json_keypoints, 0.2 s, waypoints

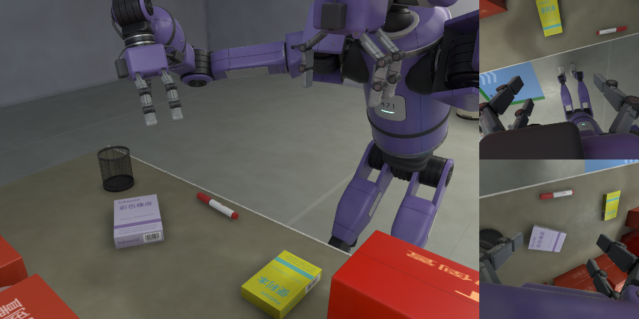R 606 -297 216, 11 35 -93, 39 84 36, 128. L 484 68 328, 0 0 -100, 0 -100 0, 128. Camera 1090 379 530, -66 -60 -44, -67 75 -1
{"right": {"points": [592.8, -338.9, 327.8, 576.6, -359.3, 189.2, 634.8, -234.4, 243.1]}, "left": {"points": [483.8, 67.8, 447.8, 484.0, -6.0, 327.7, 483.7, 141.9, 327.9]}}

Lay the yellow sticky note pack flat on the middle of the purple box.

{"right": {"points": [630.5, -265.8, 313.8, 612.5, -282.5, 175.0, 672.4, -159.5, 231.3]}, "left": {"points": [483.8, 68.7, 447.6, 484.0, -5.4, 327.7, 483.7, 142.6, 327.6]}}
